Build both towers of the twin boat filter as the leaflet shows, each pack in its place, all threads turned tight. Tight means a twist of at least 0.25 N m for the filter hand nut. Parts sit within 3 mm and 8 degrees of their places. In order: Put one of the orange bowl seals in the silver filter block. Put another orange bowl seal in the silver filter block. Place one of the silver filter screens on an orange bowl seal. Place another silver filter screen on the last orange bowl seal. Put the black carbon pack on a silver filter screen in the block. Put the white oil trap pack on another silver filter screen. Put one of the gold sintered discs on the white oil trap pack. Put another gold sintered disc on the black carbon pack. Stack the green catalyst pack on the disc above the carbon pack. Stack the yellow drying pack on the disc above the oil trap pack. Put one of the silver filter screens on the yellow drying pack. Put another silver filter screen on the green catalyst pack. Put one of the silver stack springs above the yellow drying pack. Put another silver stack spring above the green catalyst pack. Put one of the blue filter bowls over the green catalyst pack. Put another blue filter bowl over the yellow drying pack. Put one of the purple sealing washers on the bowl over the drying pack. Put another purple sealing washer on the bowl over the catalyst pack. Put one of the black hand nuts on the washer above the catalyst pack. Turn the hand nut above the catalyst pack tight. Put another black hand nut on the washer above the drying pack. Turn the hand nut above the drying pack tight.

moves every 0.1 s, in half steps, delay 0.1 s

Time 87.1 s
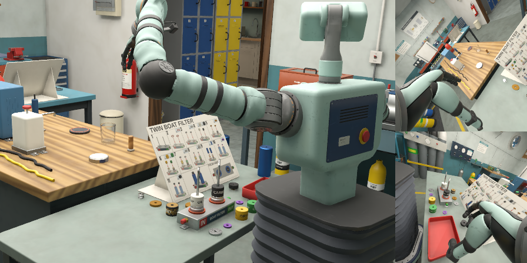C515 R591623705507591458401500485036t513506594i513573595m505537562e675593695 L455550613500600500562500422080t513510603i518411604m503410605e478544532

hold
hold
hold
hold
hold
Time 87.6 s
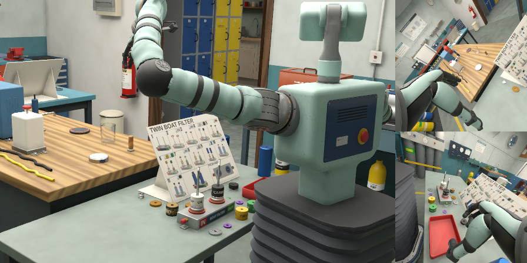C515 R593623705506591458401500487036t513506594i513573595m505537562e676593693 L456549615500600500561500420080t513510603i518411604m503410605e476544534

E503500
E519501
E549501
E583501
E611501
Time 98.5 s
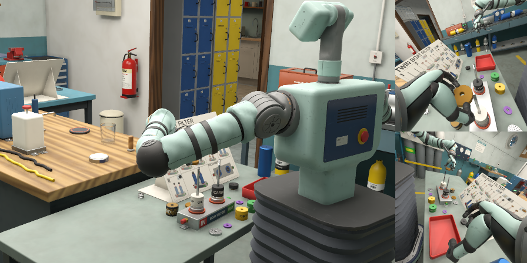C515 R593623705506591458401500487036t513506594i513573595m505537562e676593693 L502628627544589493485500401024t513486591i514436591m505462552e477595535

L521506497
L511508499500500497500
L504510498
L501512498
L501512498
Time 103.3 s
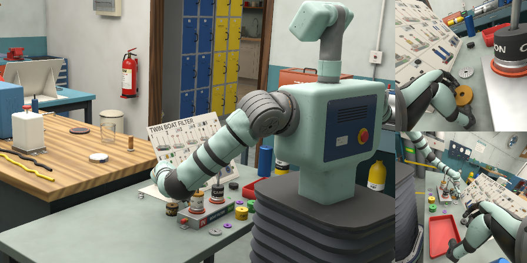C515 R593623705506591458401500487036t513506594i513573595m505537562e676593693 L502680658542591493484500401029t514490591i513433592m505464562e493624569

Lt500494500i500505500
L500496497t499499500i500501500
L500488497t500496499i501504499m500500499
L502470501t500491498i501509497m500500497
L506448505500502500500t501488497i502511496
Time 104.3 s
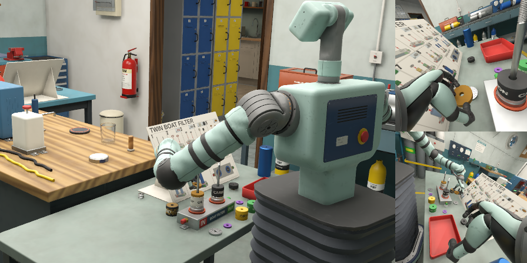C515 R593623705506591458401500487036t513506594i513573595m505537562e676593693 L507660663540591490477500403024t514486591i514436591m505463557e486616572

L534400494500514500500e476462514
L532404467498514499500i501510497m500500498
L532414449500514497500
L524434445500512497500
L517454451498510499500m500499499
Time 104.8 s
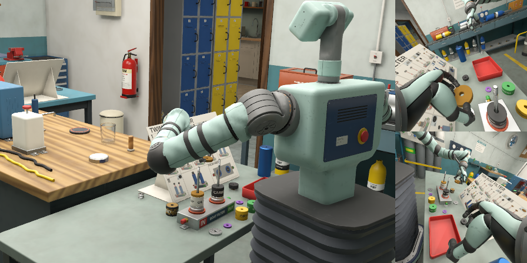C515 R593623705506591458401500487036t513506594i513573595m505537562e676593693 L516634659539591485464500407024t514486591i514436591m505463554e479606573

L508472468
L503486484
L502494494501502498500
hold
L500498497
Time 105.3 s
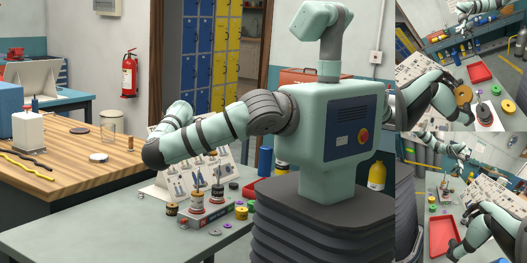C515 R593623705506591458401500487036t513506594i513573595m505537562e676593693 L518628652538591483460500408024t514486591i514436591m505462553e476603568

L500498497498500499500
hold
hold
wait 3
L501498496
hold
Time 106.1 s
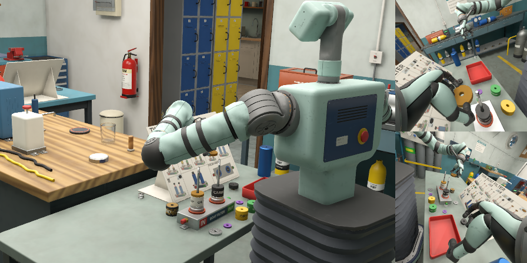C515 R593623705506591458401500487036t513506594i513573595m505537562e676593693 L518628652539590483459500409024t514486591i514436591m505462553e476603569

hold
hold
L514498493
L527498486
L531498484
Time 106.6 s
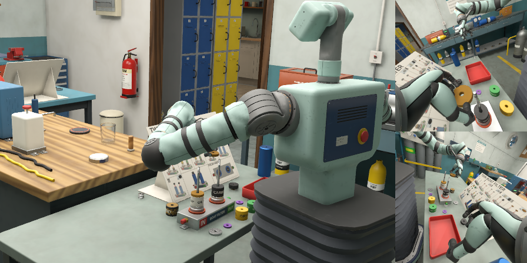C515 R593623705506591458401500487036t513506594i513573595m505537562e676593693 L520628651539590483459500409024t514486591i514436591m505462553e477603568

L527500486
L519506490
L509508495
L503510497
L500510497
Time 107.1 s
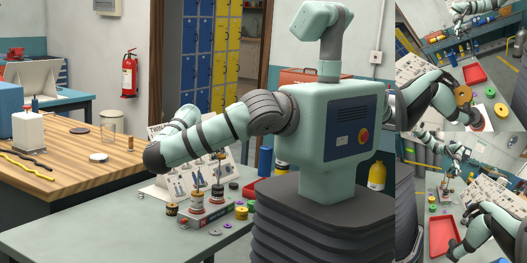C515 R593623705506591458401500487036t513506594i513573595m505537562e676593693 L525630649539591483459500409024t514486591i514436591m505462553e477605567

L500510497
L503516497
L503534497
L500554497
L498574499e529546490
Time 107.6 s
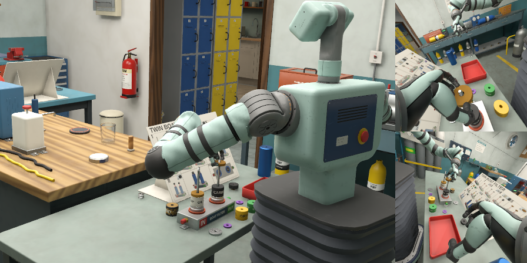C515 R593623705506591458401500487036t513506594i513573595m505537562e676593693 L525637649539590483459500409024t514486591i514436591m505462553e479608566

L500586497
L500572497
L500548497
L501524498
hold
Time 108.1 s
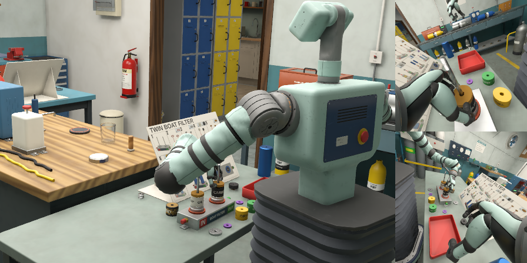C515 R593623705506591458401500487036t513506594i513573595m505537562e676593693 L525656649539590483459500409024t514486591i514436591m505462553e486618564

L500498497
hold
Lt501492498i501508498
L501496498t500497500i500503500
L501494498t500501500i500499500
L500492497t498502500i500499500
L497490497t499502500i500498500
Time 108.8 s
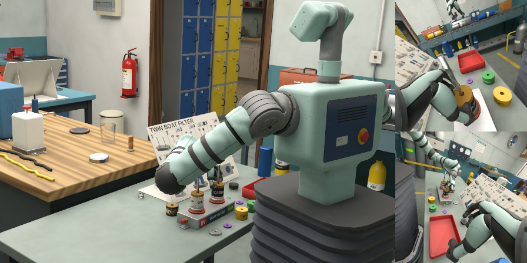C515 R593623705506591458401500487036t513506594i513573595m505537562e676593693 L525656649539590483459500409025t514487591i513435592m505462553e486618564

L486480504t499502500i500498500
L471468513t500505502i499495502m500500501
L453462532502494501500t500506504i499494504m500501505
L448460551500488500500m500500505
L477460566500484500500m500500505
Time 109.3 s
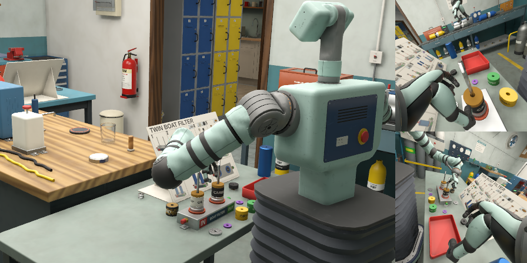C515 R593623705506591458401500487036t513506594i513573595m505537562e676593693 L519650653539591484461500408033t513492593i513429594m505463555e483614567

L517464571502482501500m500500505
L561474552502480501500e519508546
L592486526502480501500e526522529
L604492505502480501500m500500501e527526517
L605498495500480500500e531532513
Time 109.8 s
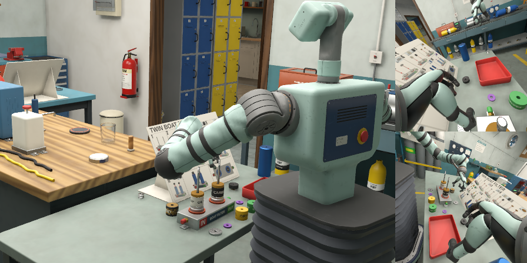C515 R593623706506591458401500487036t513506594i513573595m505537562e676593693 L527643668541591490477500403037t513495595i512427595m505463562e486613579

L602508486501480498500
L594522477501480498500
L571542460500480500500
L547560446500480500500
L523572441502482501500
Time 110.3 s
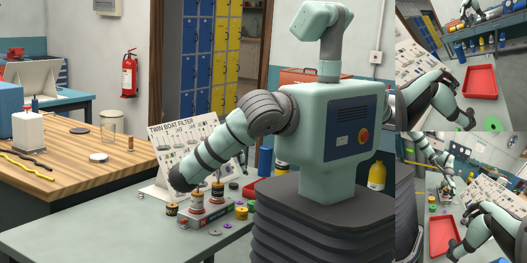C515 R593623706506591458401500487036t513506594i513573595m505537562e676593693 L552648664542591498496500400037t513495595i512427595m505463562e496625578

L506576445502482501500
L498564462500486500500
L498548480500492500500
L499526492
hold
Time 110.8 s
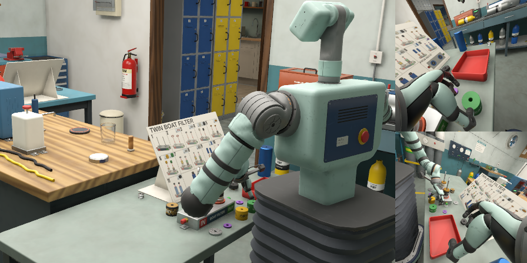C515 R593623705506591458401500487036t513506594i513573595m505537562e676593693 L555666653542591504510500401037t513495595i512427595m505463562e505634562

hold
hold
hold
hold
L507514501
L514530501
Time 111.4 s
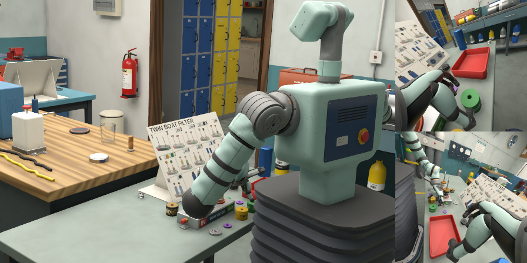C515 R593623705506591458401500487036t513506594i513573595m505537562e676593693 L555668653542591505510500401037t513495595i512427595m505463562e506634561

L514530501
L511522499
L507510498
hold
hold
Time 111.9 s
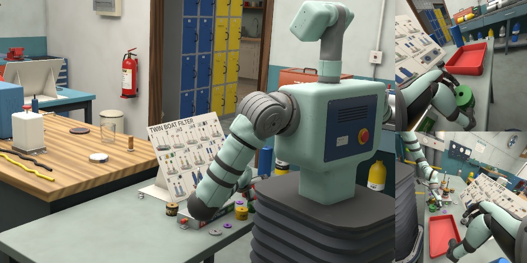C515 R593623705506591458401500487036t513506594i513573595m505537562e676593693 L558674654542591504510500401037t513495595i512427595m505463562e509636562

L498498499t500498498i501503497
L498500499t500495496i501505496
hold
L500500497t500496497i500504498
L500502497t500496499i500504500
Lt500495499i500505500
Lt500499500i501505500
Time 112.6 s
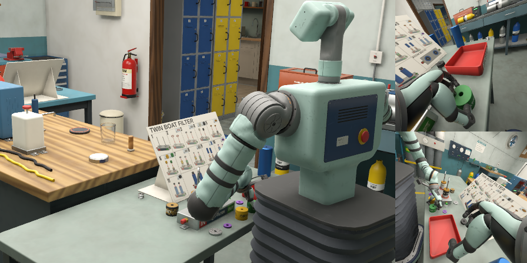C515 R593623705506591458401500487036t513506594i513573595m505537562e676593693 L558674654542591505510500401027t513489591i513434591m505463561e509636562

L500498497t500497499i500503499
L498486499t500490498i501508497m500500499
L496466502t501485497i502514495m500500497
L487440510t501489498i502511496
L479418519t501492499i501509498m500500497
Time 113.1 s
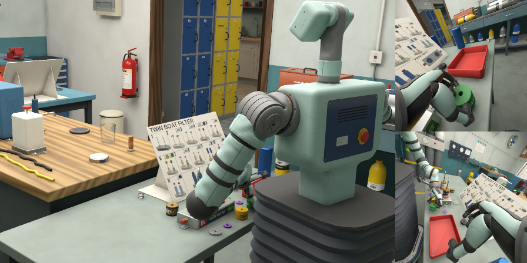C515 R593623705506591458401500487036t513506594i513573595m505537562e676593694 L557670655542591505510500401024t513486591i513436591m505463560e509636562

L473404527t501494499i501506499m500500497
L466402532i501507498
L462402534500502500500t500492498i501509497m500500497
L459402531500506500500i501508498
L452404527500510500500t500494499i501506499m500500498
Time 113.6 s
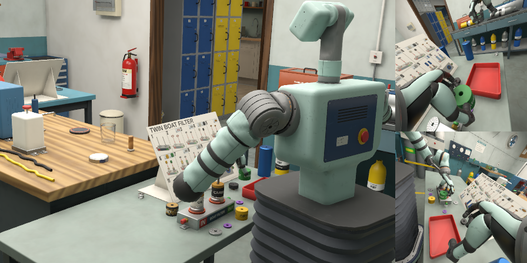C515 R593623706506591458401500487036t513506594i513573595m505537562e676593693 L549644663542591504509500400024t513486591i513436591m505463555e499628574

L442410520501514498500t501493499i501507498m500500498
L428424503501518498500t501494499i501507498m500499498
L417438484500518500500e451446481
L416456457500518500500t501492498i501509497e458462453
L423474437500518500500t501490498i502510497e464470434
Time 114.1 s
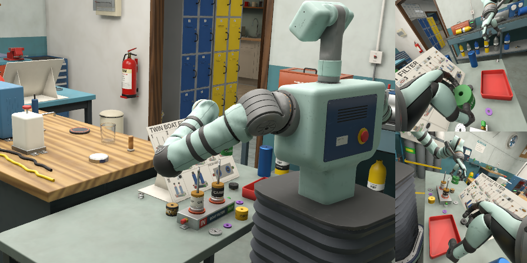C515 R593623706506591458401500487036t513506594i513573595m505537562e676593693 L530624664542591498495500400025t513486591i513435591m505462553e484611578

L441488433498514499500t501488497i502512496e475480433
L459494443498510499500t501487497i502513496
L477500465t501485496i502515495
L490502484
L497500495500502500500
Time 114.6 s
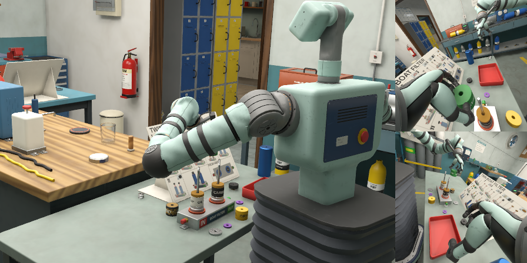C515 R593623705506591458401500487036t513506594i513573595m505537562e676593693 L518622651542591494485501401024t513486591i513436591m505462553e478606563

L500498497t501491498i502510498
Lt500493498i501508498
hold
L503498497
L517498496
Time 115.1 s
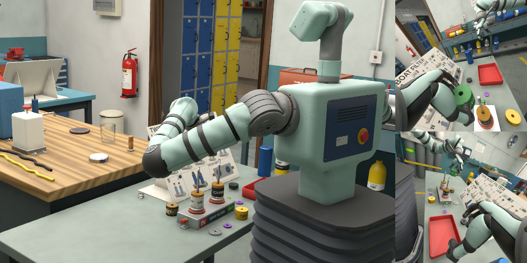C515 R593623705506591458401500487036t513506594i513573595m505537562e676593693 L517622650542591494485501401025t513486591i513435591m505462553e478606562

L529498493
L533500491
L530504491
L521506494
L509508495
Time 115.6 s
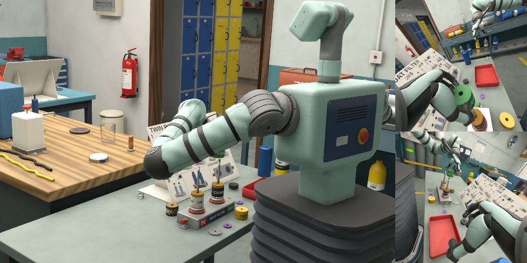C515 R593623705506591458401500487036t513506594i513573595m505537562e676593693 L524623649542591494485501401025t513486591i513435591m505462553e478607563

L503510497
L501510498
L501512498
L500516497
L500532497
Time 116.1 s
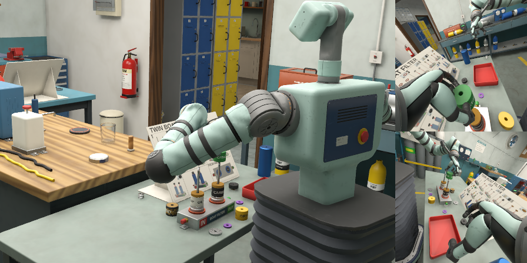C515 R593623705506591458401500487036t513506594i513573595m505537562e676593693 L525627649542591494485501401025t513486591i513435591m505462553e480609562

L500550497e523534491
L500566497e531542487
L500576497t501491498i502510497e533542485
L500564497t501489498i502512497e527532489
L500544497499500502500t501488497i502513496e521522494
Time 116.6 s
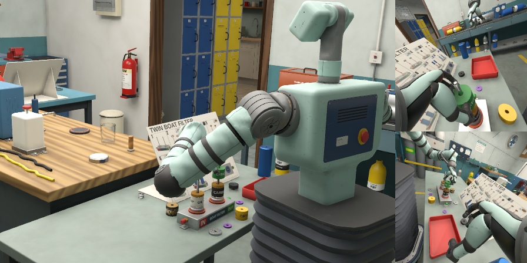C515 R593623705506591458401500487036t513506594i513573595m505537562e676593693 L525644649542590494485500401024t513486591i514435591m505462553e486618559

L500520497t501486496i502515495e511510499
L501504496t501487497i502513496e503502500
Lt501489497i502512496
L500498497t501493498i501508498
Lt500495499i500506499
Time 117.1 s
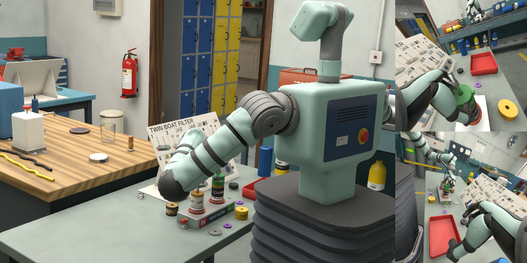C515 R593623705506591458401500487036t513506594i513573595m505537562e676593693 L525648649542591493484500401024t513486591i514435591m505462553e489621558

L500496497t500498500i500502500
L500494497t500501500i500500501
L500494497t500501500i500499500
L498490499t500502500i500499500
L486474501t499502500i500498499
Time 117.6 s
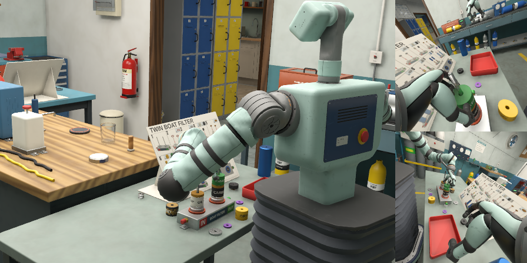C515 R593623705506591458401500487036t513506594i513573595m505537562e676593693 L525647649542591493485500401027t513487591i514433592m505462553e489621558

L475458502t499505502i500495502m500500501
L481448505t500506504i500494504m500501505
L499440507t500505503i499496503m500500505
L540440505m500500505
L581448499m500500505
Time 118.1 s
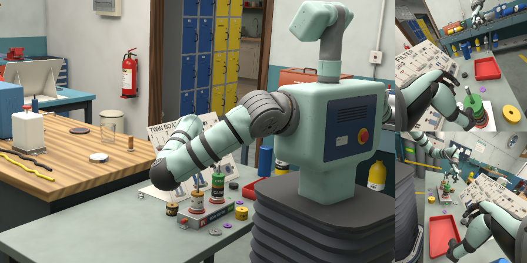C515 R593623705506591458401500487036t513506594i513573595m505537562e676593693 L523635651542591493485500401036t513494594i513427595m505463557e483614561

L603466491500496500500e514514540
L601488484501490498500m500501503
L573530472501484498500
L540572461500478500500
L511594458500474500500
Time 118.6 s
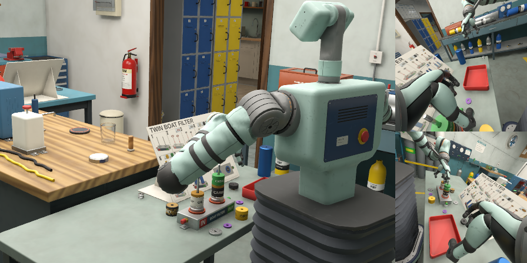C515 R593623706506591458401500487036t513506594i513573595m505537562e676593693 L546635647542591497494500400036t512495595i513427595m505464562e487619567

L493600458500472500500
L486600460500472500500e567542405
L487596466500474500500
L491578477502480501500
L495556488502488501500
